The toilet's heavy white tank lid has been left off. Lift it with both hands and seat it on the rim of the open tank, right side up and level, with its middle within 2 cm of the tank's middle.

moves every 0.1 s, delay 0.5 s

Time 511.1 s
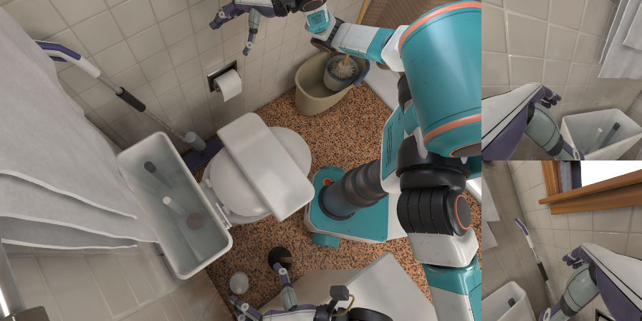C571 R495647385446566448423487563093t515490622i521603619m504605623r487605619l472601598e576688425 L510658235454564562583507555093t515510622i521397619m504395623r487394619l472398598e621668192

hold
R501496500 L501497500e496506502
R501489500e499492496 L501490500e490512504
R501481500e500485494 L501481500500500501500e486510505
R501475500500500501500e500480494 L501475499e484503505
R501472500e498477494 L501472500e482498504
R500476500e499478494 L500476500e485495504
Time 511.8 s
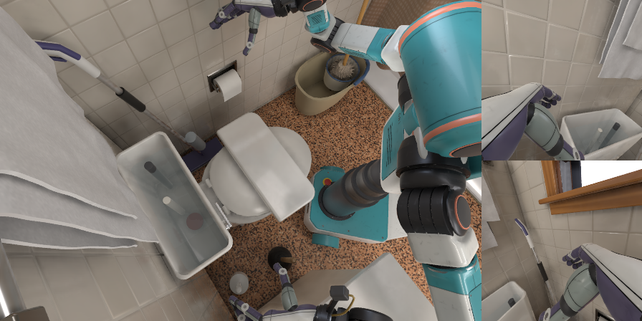C571 R495647385446566448423487563093t515490622i521603619m504605623r487605619l472601598e576688425 L510658235454564561583507555093t515510622i521397619m504395623r487394619l472399598e621668192

R500479499e501480495 L500479500e488493504
R500481500e501482495 L500480500e489493505
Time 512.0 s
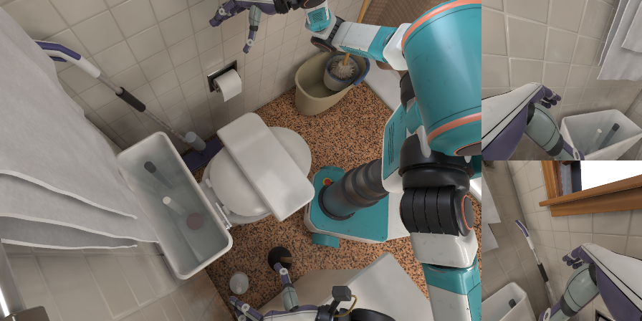C571 R495644385446566448423486563093t515490622i521603619m504605623r487605619l472601598e576686424 L510655235454564561583508555093t515510622i521397619m504395623r487394619l472398598e619670192

R500484500500500499500e502484494 L500483500e489495506
R499490500e505488493 L499489500e492499509
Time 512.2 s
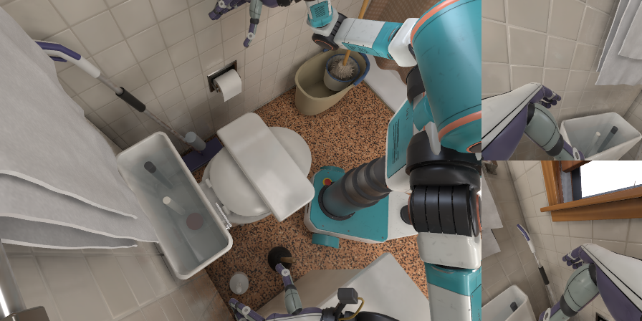C571 R495638386445565448423486563093t515490622i521603619m504605623r487605619l472601598e576682423 L510649234453563562583508555093t515510622i521397619m504395623r487394619l472398598e616671194

Re503496495 L500496500500500499500e493504508
hold
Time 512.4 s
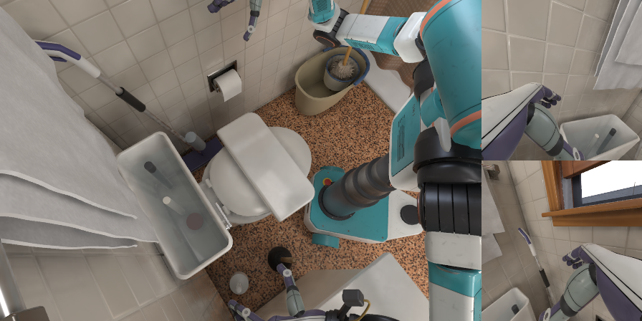C571 R495633385445565448423486563093t515490622i521603619m504605623r487605619l472601598e575677422 L510644234453564562583508555093t515510622i521397619m504395623r487394619l472398598e612670194

hold
hold
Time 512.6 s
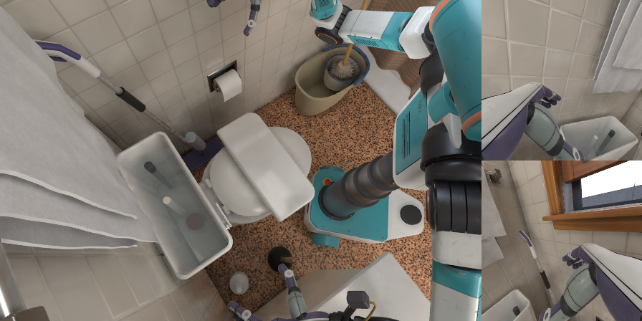C571 R495629385445565448423486563093t515490622i521603619m504605623r487605619l472601598e576673421 L510640235453563562583508555093t515510622i521397619m504395623r487394619l472398598e610669195

hold
Lt502499501i500499499
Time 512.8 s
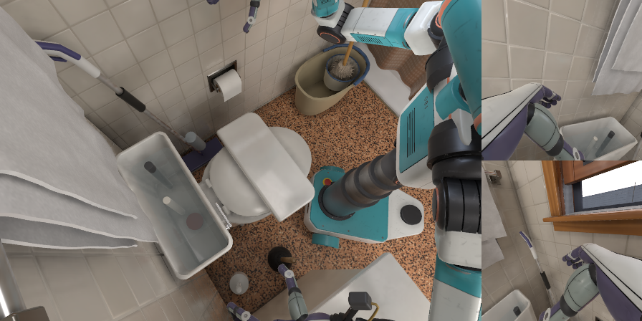C571 R495627385446566448423486562093t515490622i521603619m504605623r487605619l472601598e576670419 L510638234453564562583508555093t515510622i521397619m504395623r487394619l472398598e608668197

Lt525486502i501494497m500494499r500498499
Lt552456494i503478488m500485496r499489495l498497498
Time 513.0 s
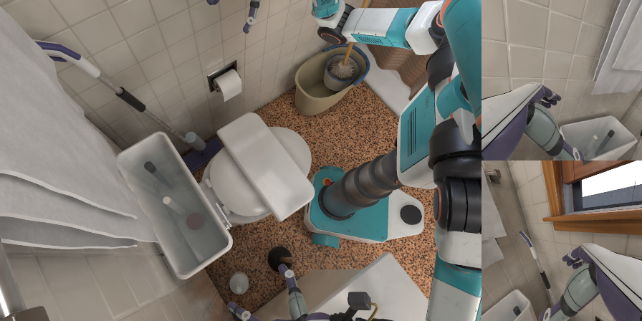C571 R494628385446566448423487563093t515490622i521603619m504605623r487605619l472601598e577670419 L510638235454564562583507555093t515510622i521397619m504395623r487394619l472398598e607669198

Lt555428475i504472481m500468485r497478487l495492495
Lt526414457i504475480m500470483r496471479l492487489
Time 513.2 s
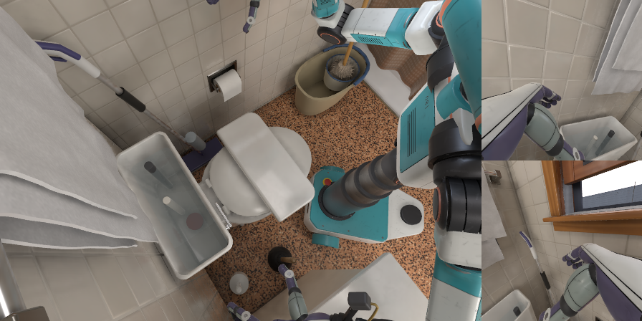C571 R495627385446566448423487563093t515490622i521603619m504605623r487605619l472601598e577670419 L510638234454564562583507555093t515510622i521397619m504395623r487394619l472398598e607669198

Lt489428458i502487488m501473480l492487488
Lt477457474i501494493m501487488l494491491
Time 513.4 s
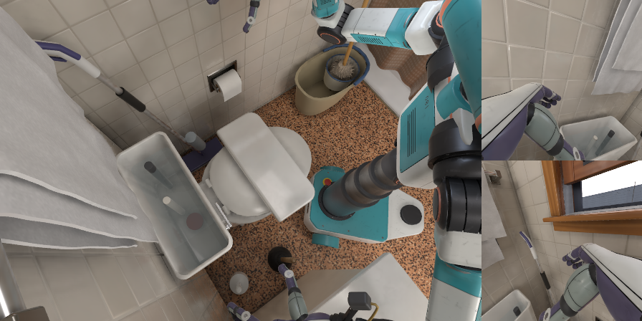C571 R495627385446566448423487563093t515490622i521603619m504605623r487605619l472601598e577670419 L510638234454564562583507555093t517509623i521396619m504395623r487394619l472398598e607669198

Lt485483489m500493493r499498497
Lt494496499i500506505m500503503r499501500
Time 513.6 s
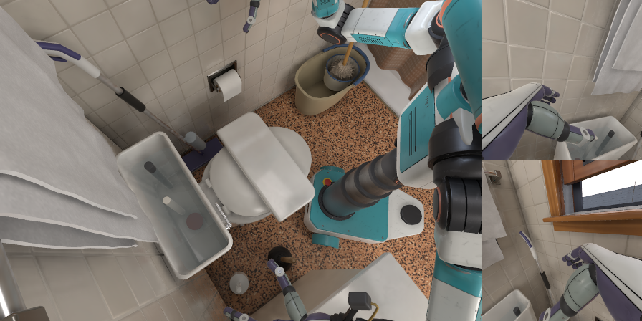C571 R495627385446566448423486563093t515490622i521603619m504605623r487605619l472601598e577670419 L510638234454564562583507555085t557483622i523381612m504384620r487387616l470397597e607669198

Lt502502503i499527515m500521515r500511508l500502502
Lt502504504i498538514m500541518r502530515l503517511
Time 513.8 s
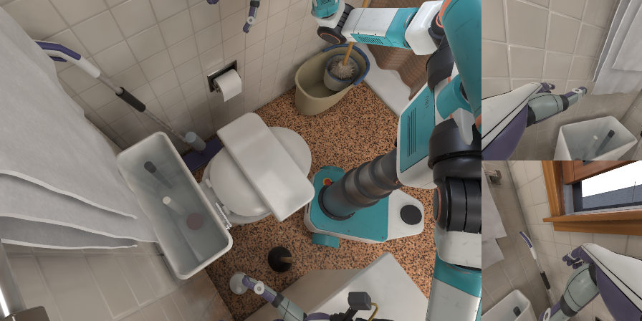C571 R495627385446566448423486563093t515490622i521603619m504605623r487605619l472601598e577670419 L510638234454564562583507555047t578425591i526365599m504361608r484367603l465388590e607669198

Lt501503503i498534507m500545511r503536512l505532513
Lt502503502i499521502m500532503r502533505l505535507
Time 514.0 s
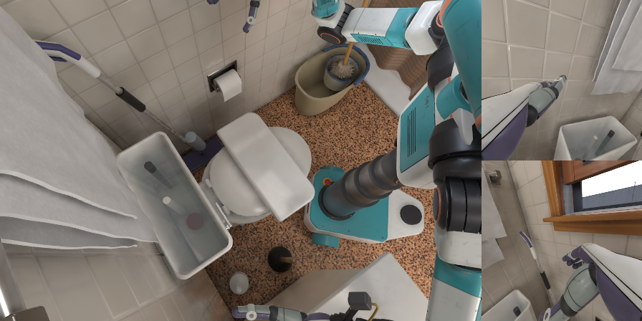C571 R495627385446566448423486563093t515490622i521603619m504605623r487605619l472601598e577670419 L510638234454564562583507555027t561399575i526363595m505352599r483362597l461382585e607669198

Lt503503502i499511500m500516499r501520501l503524501
Li499506499m500507499r501510500
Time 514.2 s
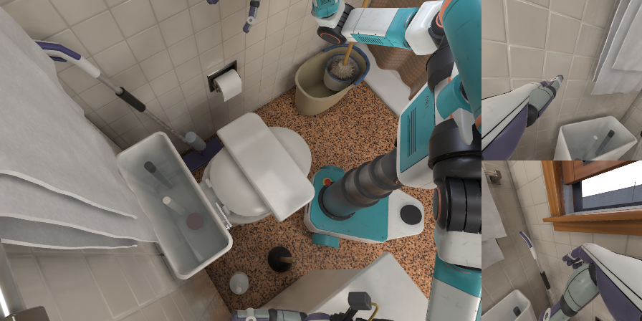C571 R495627385446566448423486563093t515490622i521603619m504605623r487605619l472601598e577670419 L510638234454564562583507555022t558398575i526367599m504354602r483363598l461382584e607669198

Lr501506499
Rt502501500i500501499 Lt502501500
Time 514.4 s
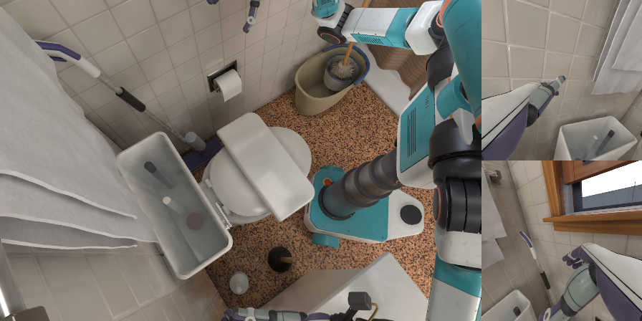C571 R495627385446566448423486563093t515490622i521603619m504605623r487605619l472601598e577670419 L510638235454564562583507555000t561401578i525394610m504383616r484383610l463392592e607669198

Rt525514502i501506497m500506499r500502499
Rt552544494i503522488m500516495r499511495l498503498
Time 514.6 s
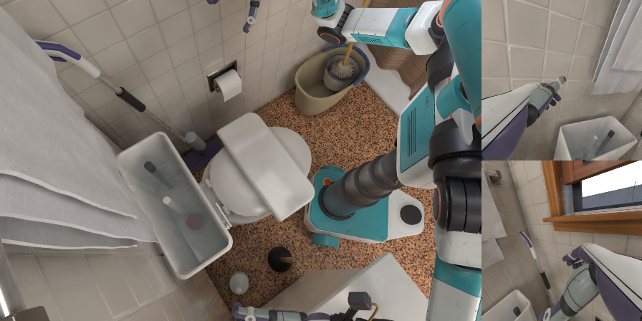C571 R495627385446566448423486563093t515490622i521603619m504605623r487605619l472601598e577670419 L510638235454564562583507555000t561401579i524407611m505403617r486404612l466417597e607669198

Rt556572475i504528481m500535483r497521488l495508495
Rt526586458i504525480m500531482r496528480l492513489
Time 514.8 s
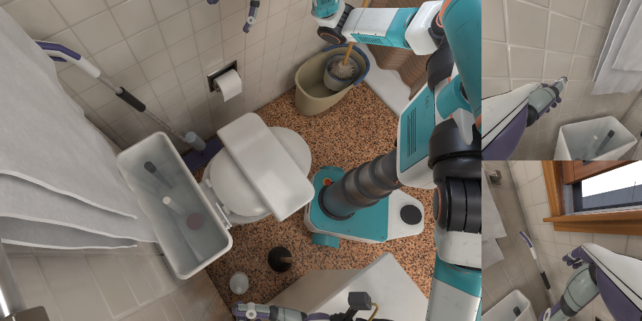C571 R495627385446566448423486563093t515490622i521603619m504605623r487605619l472601598e577670419 L510638234454564562583507555000t563404580i523410610m505407616r486410612l467423596e607669198

Rt489572459i502513488m501520486r496524479l492513488
Ri501506493m501510491l494509491
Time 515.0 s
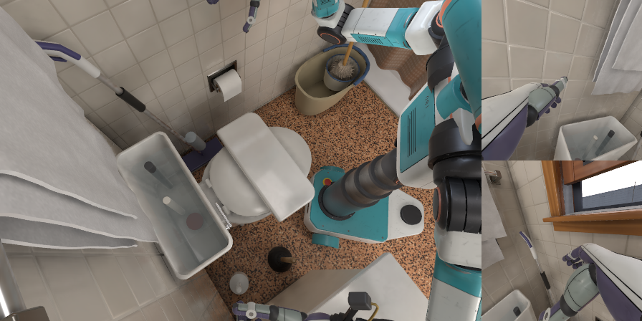C571 R495627385446566448423486563093t517491622i521604619m504605623r487605619l472601598e577670419 L510638234454564562583507555000t564404580i523411609m505407616r487412611l467423596e607669198

Rt484516491m500506494
Ri500492506m500498501r500499500
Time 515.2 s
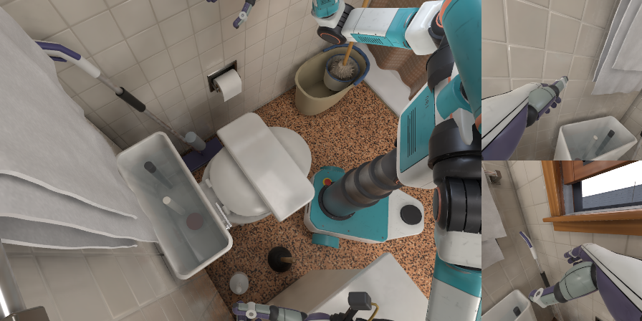C571 R495627385446566448423487563086t556517621i523619612m504617620r487613616l470603597e577670419 L510638234454564562583507555000t565404580i523411609m505407616r487413611l467423596e607669198

Rt501498501i499473515m500480513r501488510l500496504
Rt503496503i498459514m500465517r502470517l503483511
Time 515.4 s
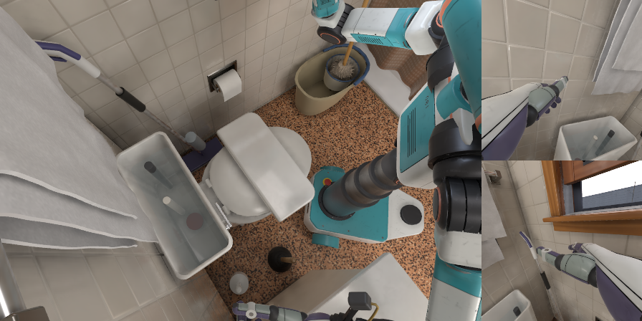C571 R495627385446566448423487563047t579575591i526635599m504640606r484632603l465612590e576670419 L510638234454564562583507555000t565404580i523411609m505407616r487413611l467423596e607669198

Rt505495504i498464506m500460511r503457515l505468513
Rt505496502i498478501m500466503r503464506l505465507
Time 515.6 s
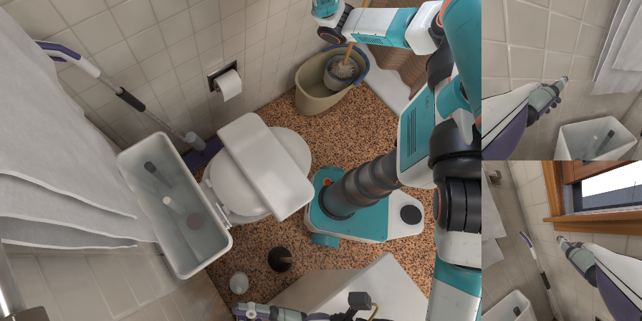C571 R495627385446566448423486563026t561600577i526637595m505646602r482640594l461618585e576670419 L510638234454564562583507555000t565404580i523411609m505407616r487413611l467423596e607669198

Ri499491499r502477500
Rr501490499
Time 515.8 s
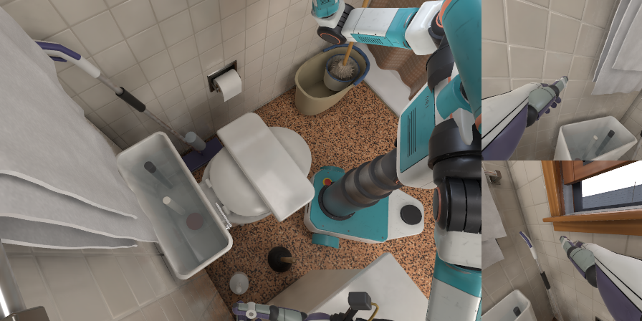C571 R495627385446566448423486563021t558602576i526632599m504644603r483639595l461618584e577670419 L510638234454564562583507555000t565404580i523411609m505407616r487413611l467423596e607669198

Rm500498499 L500499500
R500500500r500498500l500499499
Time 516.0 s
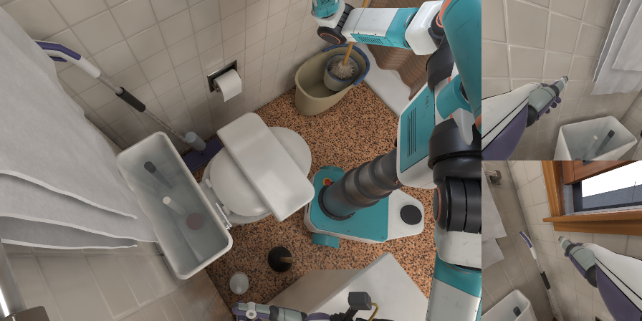C571 R495627385446566448423486563000t560599578i525604611m504619616r484619608l463607593e577670419 L510638234454564562583507555000t565404580i523411609m505407616r487413611l467423596e607669198

R500500500 L498500501498501501500
L495499505494503502500
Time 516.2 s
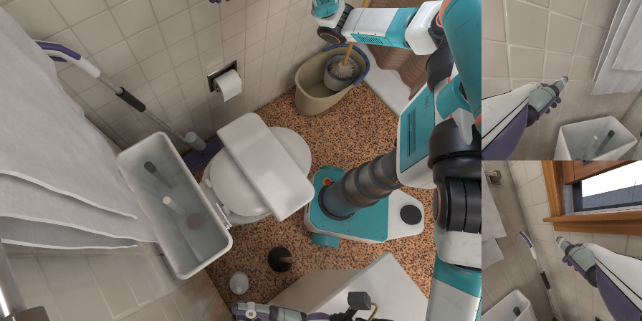C571 R495628385446566448423487563000t563597579i523591610m505597617r486594611l466583598e577670419 L510638235454564562583507555000t565404580i523411609m505407616r487413611l467423596e607669198

L491498509490505503500
L487498513486508504500
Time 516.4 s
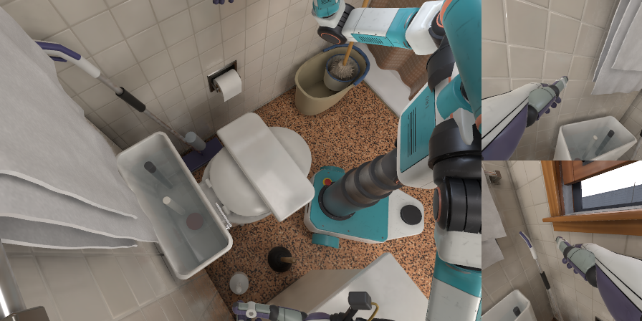C571 R495627386446566448423486563000t564596579i523589610m505593616r487588611l467577597e577670419 L510638235454564562583507555000t565404580i523411609m505407616r487413611l467423596e607669198

L483499517481510505500
L480500521477512506500
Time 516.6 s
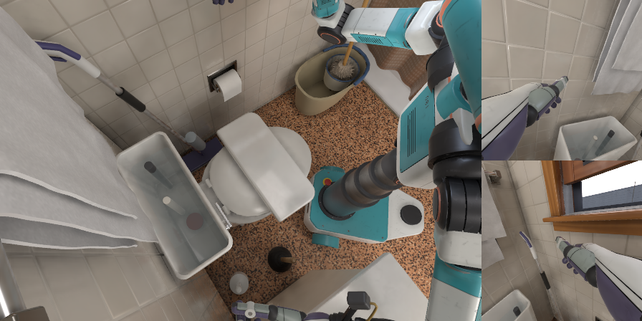C571 R495628385446566448423487563000t565596579i523589610m505593616r487587611l467577596e577670419 L509638235454564561583507555000t565404580i523411609m505407616r487413611l467423596e607669198

L479501524473514507500
L479503525469516508500e475468487
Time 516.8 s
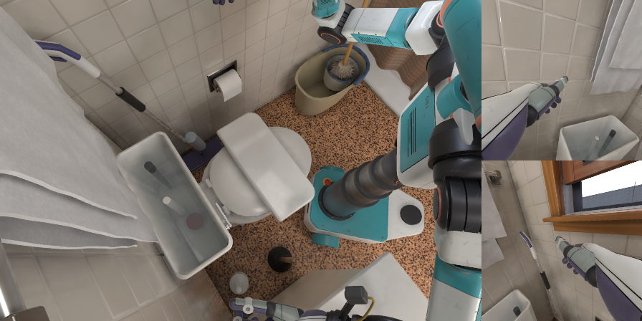C571 R495627385446566448423486562000t565596579i523589610m505593616r487587611l467577596e577670419 L508638236455567559585512552000t565404580i523411609m505407616r487413611l467423596e606668197

L479506526466518509500e474465489
L480510527463520510500e475460490
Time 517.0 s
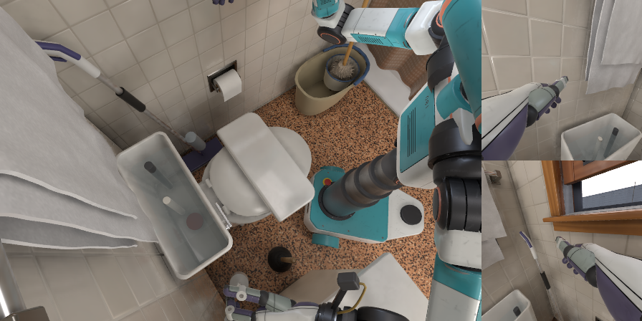C571 R495627385446566448423486562000t565596579i523589610m505593616r487587611l467577596e577670419 L505638239456572554587520544000t565404580i523411609m505407616r487413611l467423596e603665195

L483513526461521510500e476455492
L486515523460522510500e476453496
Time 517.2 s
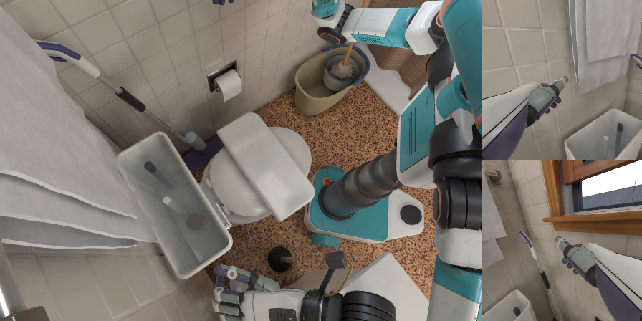C571 R495628385446566448423486563000t565596579i523589610m505593616r487587611l467577596e577670419 L500639243457579543590532530000t565404580i523411609m505407616r487413611l467423596e599659192

L488518520459523510500e478451498
L490521515459524509500e479452502
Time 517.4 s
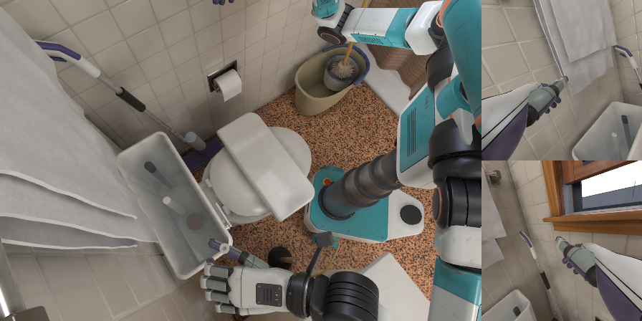C571 R495628385446566448423486563000t565596579i523589610m505593616r487587611l467577596e577670419 L496640248457586528590542510000t565404580i523411609m505407616r487413611l467423596e594652189

Re501500500 L493521510459524508500e482453505
L496521505461523508500e485454507
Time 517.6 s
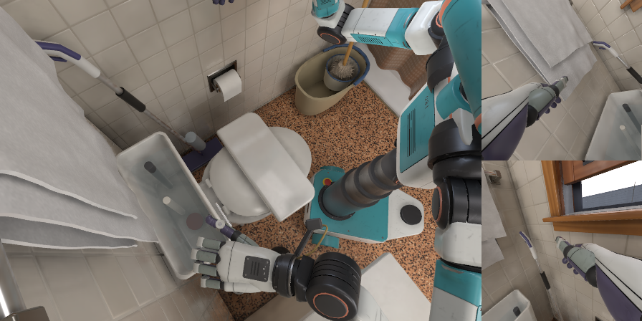C571 R495628385446566448423486563000t565596579i523589610m505593616r487587611l467577596e577670419 L491643254454588510586547483000t565404580i523411609m505407616r487413611l467423596e588643187

R500500500 L498519500463522507500e488456509
L500519496466521505500e490459511
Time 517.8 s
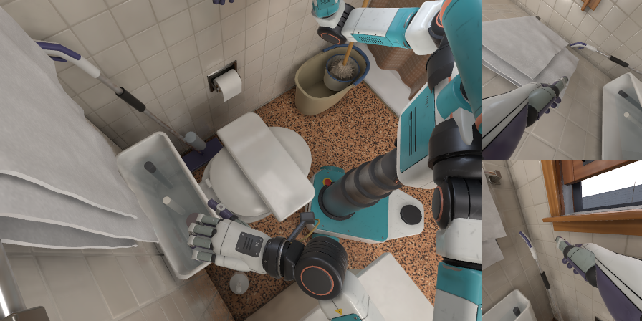C571 R495628386446566448423486563000t565596579i523589610m505593616r487587611l467577596e577670419 L488646258448585491578544455000t565404580i523411609m505407616r487413611l467423596e583632186

L501516493470519504500e492463512
L502514491473516502500e493466512
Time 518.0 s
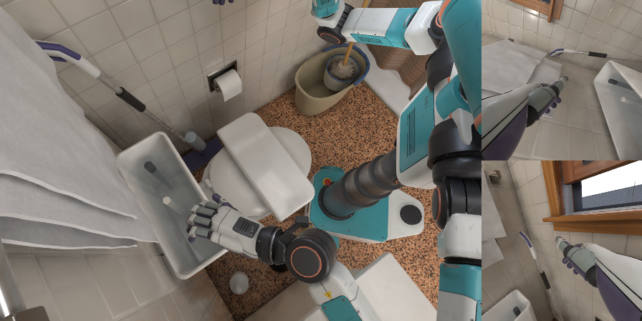C571 R495627386446566448423486563000t565596579i523589610m505593616r487587611l467577596e577670419 L485650260439576476565530430000t565404580i523411609m505407616r487413611l467423596e578621186

L503511490477514501500e496472511
L503508491482511501500e497478510
